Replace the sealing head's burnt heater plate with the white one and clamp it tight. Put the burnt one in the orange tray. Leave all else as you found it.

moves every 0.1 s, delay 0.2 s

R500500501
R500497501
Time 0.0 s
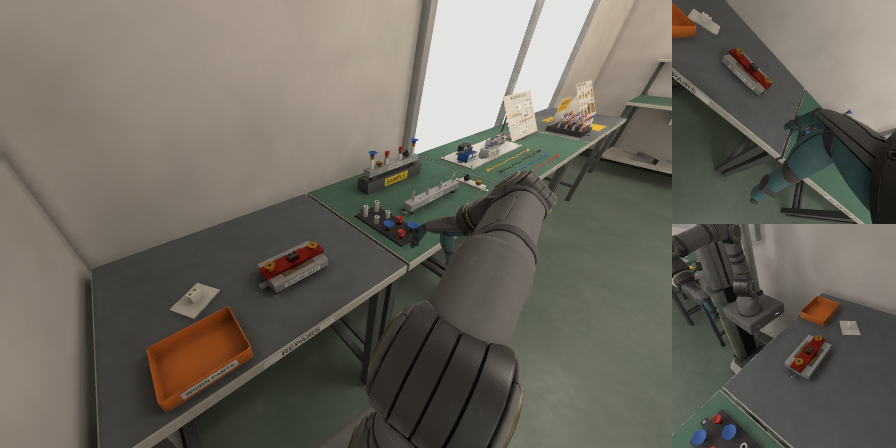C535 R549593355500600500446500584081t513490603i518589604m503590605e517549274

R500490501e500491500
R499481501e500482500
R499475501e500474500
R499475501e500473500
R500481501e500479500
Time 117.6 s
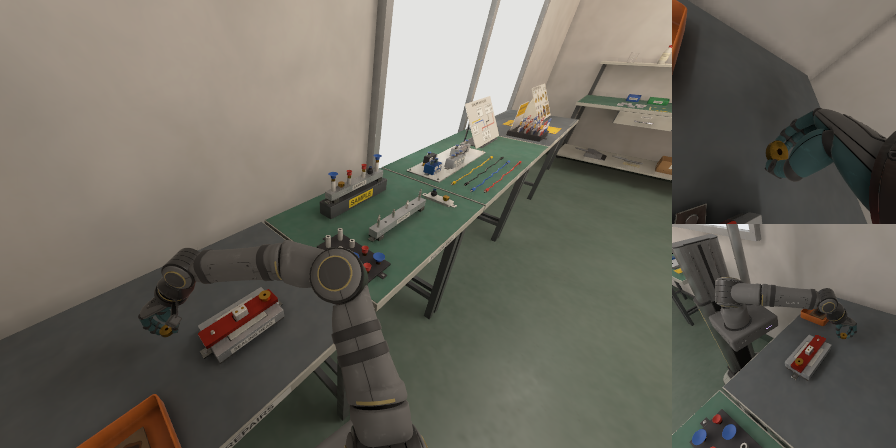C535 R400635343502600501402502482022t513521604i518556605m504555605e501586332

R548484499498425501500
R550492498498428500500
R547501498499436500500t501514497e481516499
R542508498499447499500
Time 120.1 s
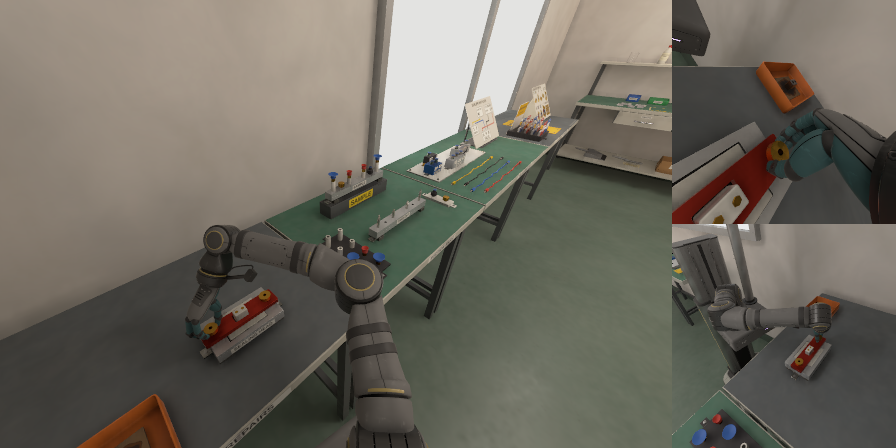C535 R425637342501600501426502433022t512521604i518556605m504555605e514595338

R501500500499577502500
R501501500500576501500
R501502499500575501500
R502503499500575500500
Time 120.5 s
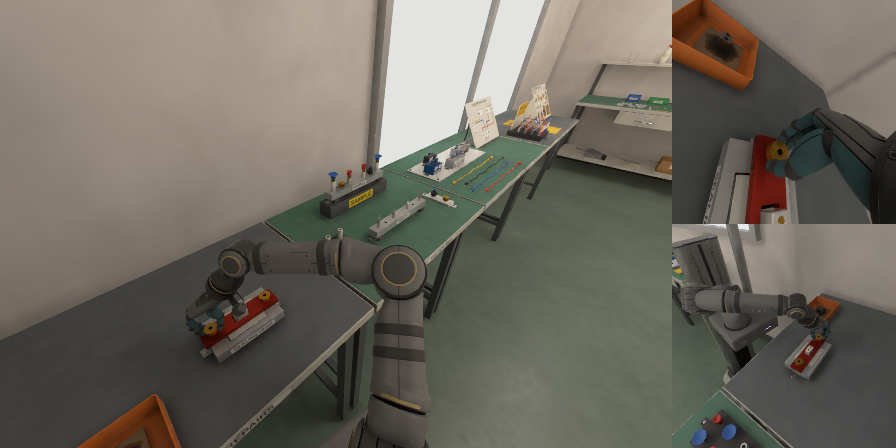C535 R425637342501600500400501499022t512521605i517556605m503555605e525575326

R502502500500575501500e440442405
R502499501501574501500
R501496501502559502500
R501493501503538502500
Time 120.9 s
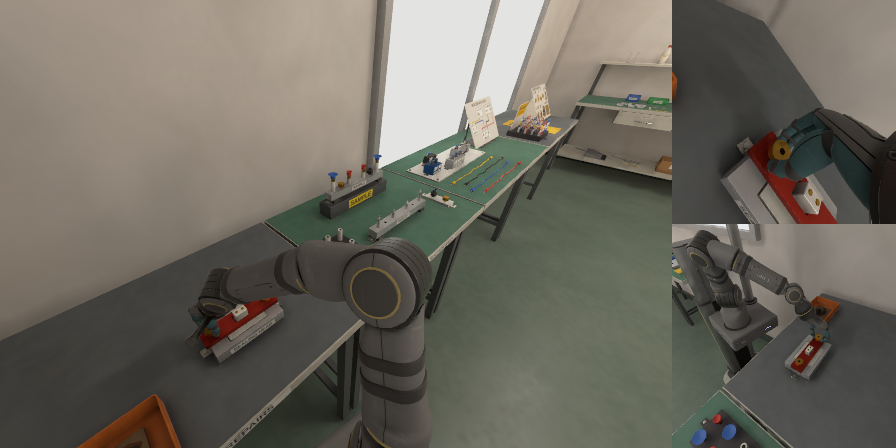C535 R425638342502600498436503577022t512523604i517557605m503556605e509554299

Rt502515496i500488497
R501494500
hold
hold
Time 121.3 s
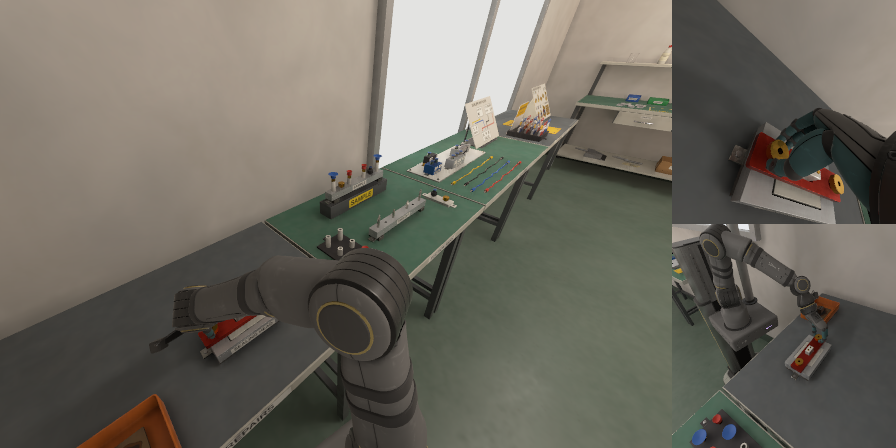C535 R426637342500600500455500589022t512522604i518557606m503556605e505553294

hold
Rt500510498i499492498m500496499
Rt500502500i500498500m500499500
Rt500499500i500501500m500501500
Rt500499500i500501500m500501500
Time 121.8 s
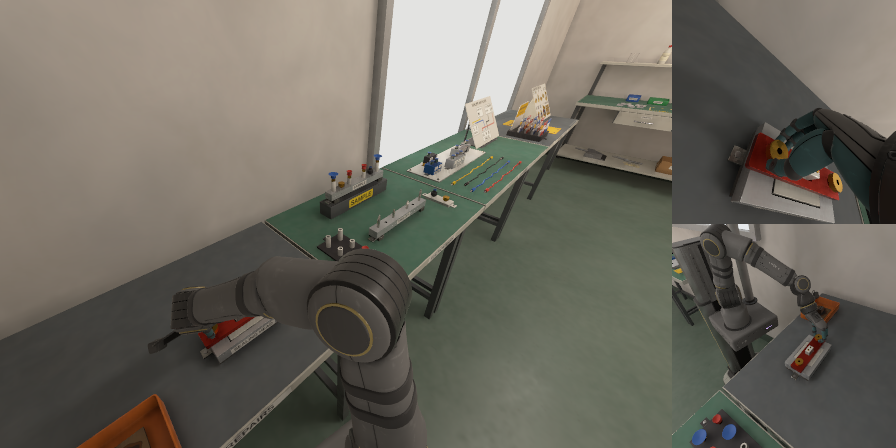C535 R425636342500600500456500590023t512521605i518558606m503556606e505553294

Rt500498499i500502499m500502499
Rt500498500i500502500m500502500
Rt501494500i500506500m500507500
Rt501489500i500511500m500512500
Rt501490500
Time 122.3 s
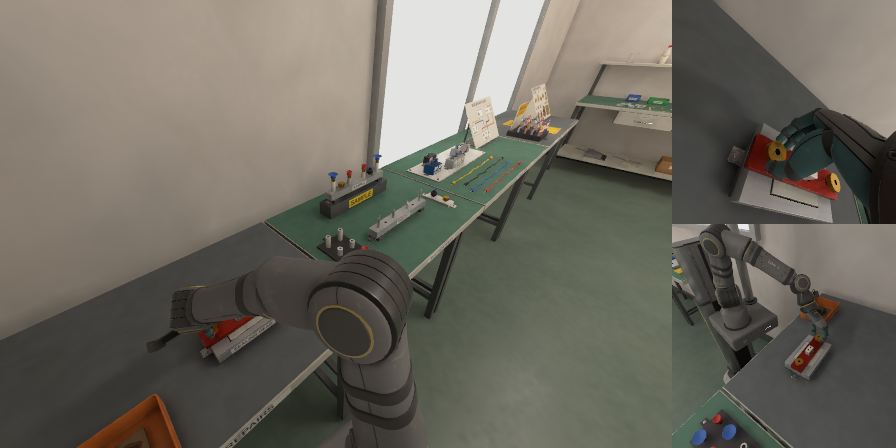C535 R425636342500600500456500590030t512518605i518562606m503560606e505553294

Rt500493500
R500500501
hold
hold
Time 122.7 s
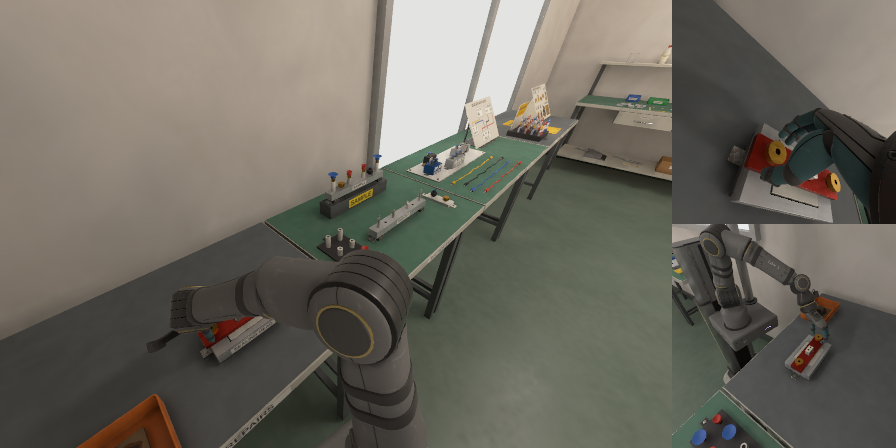C535 R425636342500600500456500590049t513509605i518571605m503570605e505553294

hold
R498503507
R495506512
R490506513
R486504511
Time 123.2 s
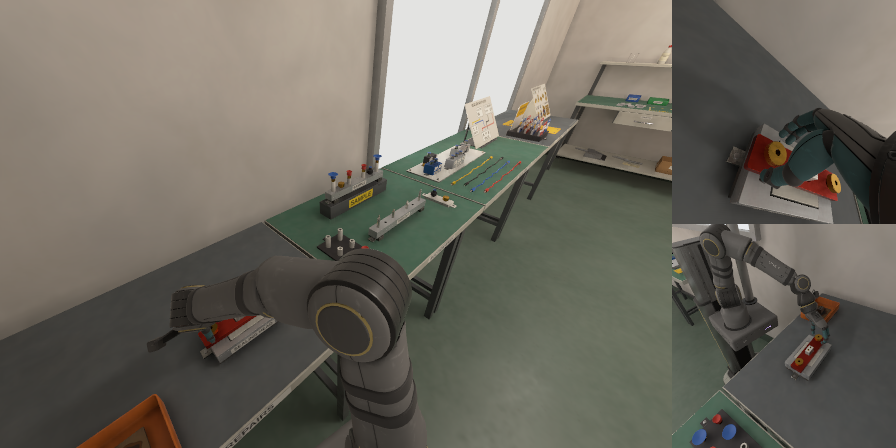C535 R425636343500600500456500590050t513508605i518571605m503570605e504554296

R484501511
R485500513
R488500517t502505500
R494501520500501500500t501508500
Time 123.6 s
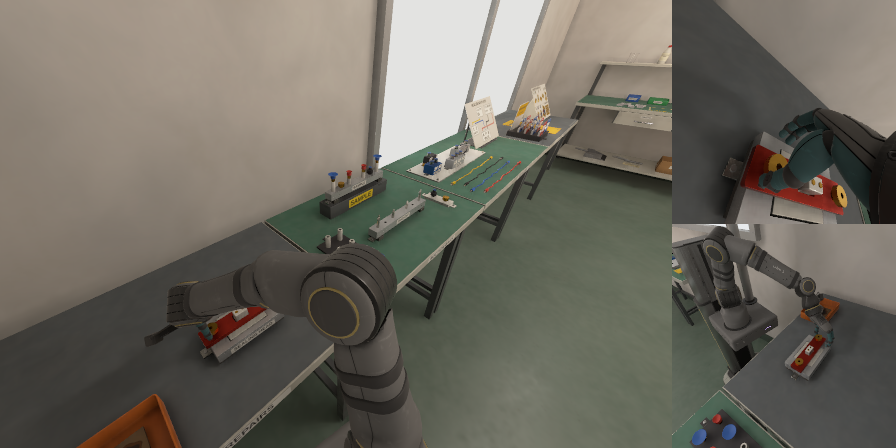C535 R420637346500600500455500590057t512501604i518571605m503570605e501556301

R501501520t499511500
R507500519t496512500
R514500514t493510500
R518501509t490506500
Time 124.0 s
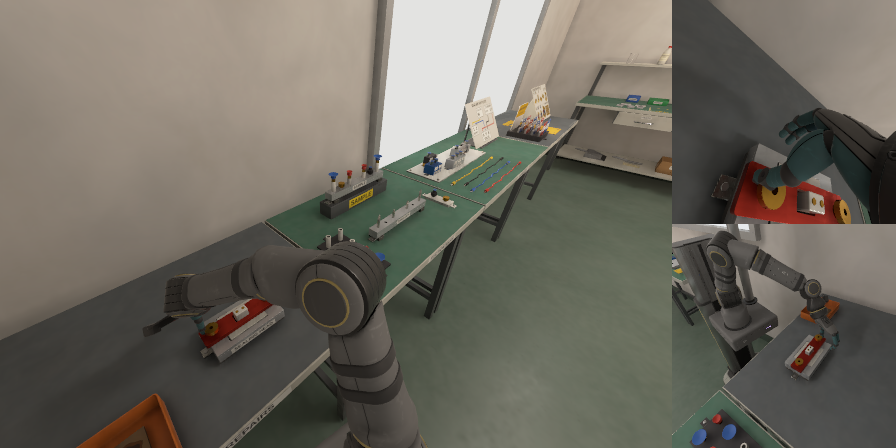C535 R419637351500600500456500590050t520508604i518571605m503570605e500558305

R519501500t489501500
R517501493t491496500
R513500487t493493500
R508501484t497491500
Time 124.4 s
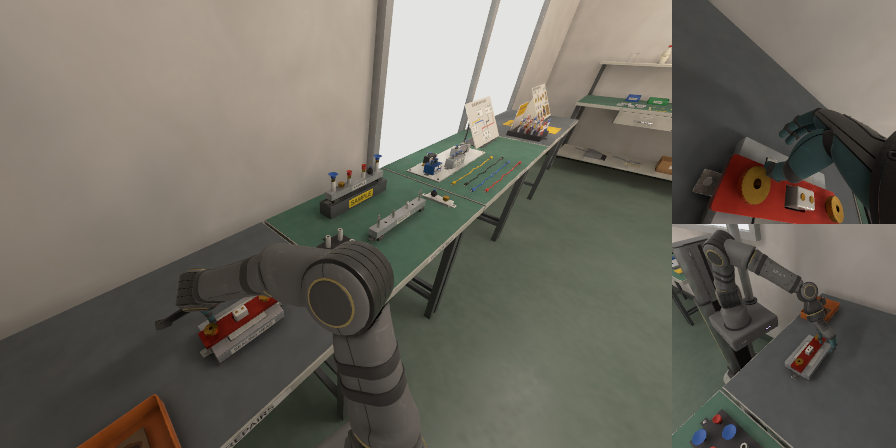C535 R423638352500600500456500590040t511518604i518571605m503570605e502557302

R501500483t500489500e503496493
R495500484t503490500
R489500488t505491501
R485500493t507494501
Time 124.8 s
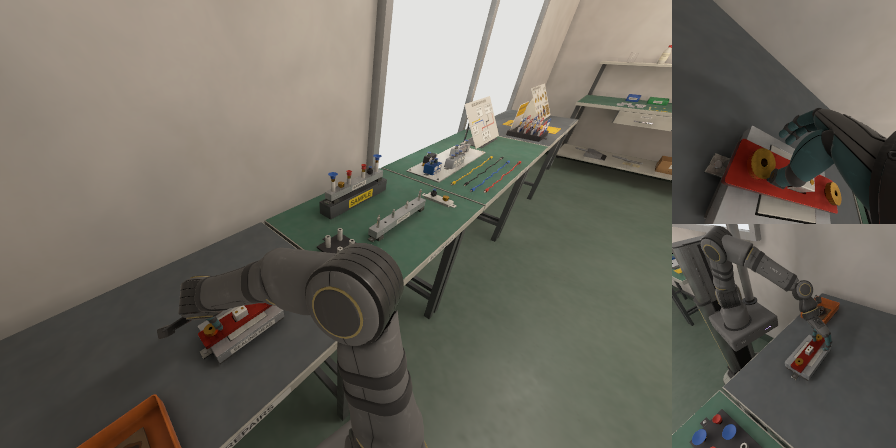C535 R425638348500600500456500590049t505509604i518571605m503570605e503555299

R484500500t509497501
R485500507t510502501
R489500514t509506501
R493500518t506509501
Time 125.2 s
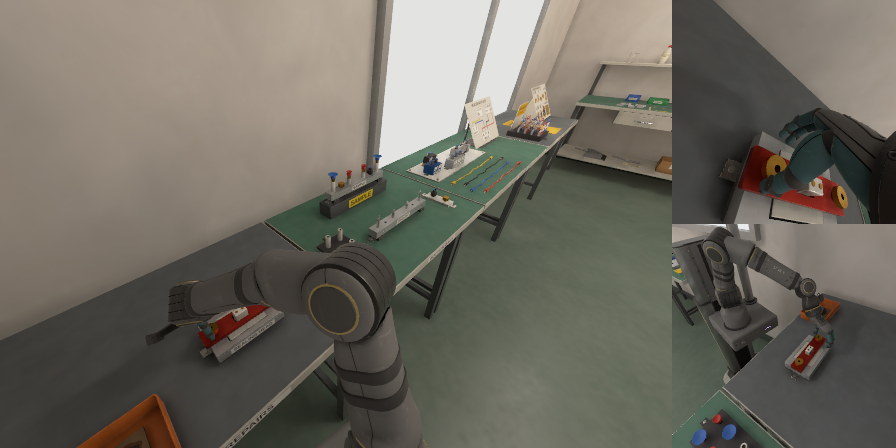C535 R420638347500600500456500590060t513498604i518571605m503570605e501557302

R500500519t502511500
R506500518t498512500
R513500514t495511500
R517500509t493508500
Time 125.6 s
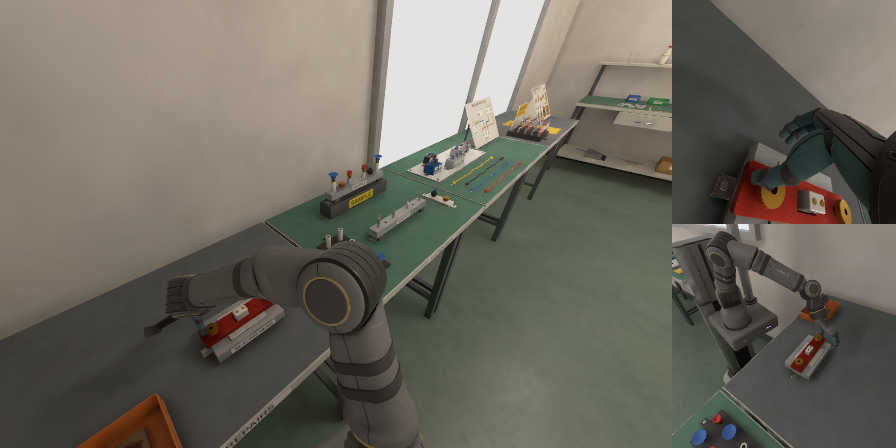C535 R419638351500600500456500590053t522505604i518571605m503570605e500558305

R519501500t491503500
R518501493t489498500
R514501487t489494500
R509502483t491489501
